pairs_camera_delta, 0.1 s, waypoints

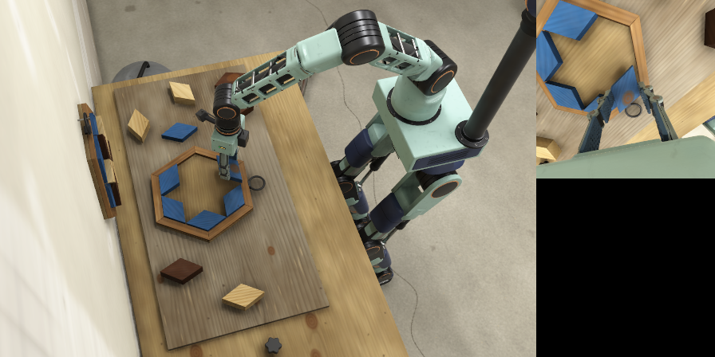R -107 -39 1671, -4 51 86, 29 -82 50, 54. Base. Camera 1509, 5 -51 -86

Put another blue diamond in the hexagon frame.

position x=-6 y=-4 z=+12 rotation rx=+0.0 ry=+0.4 rz=+1.3 grip=-10 | base forward=+0 left=+0 turn_left=+0.0
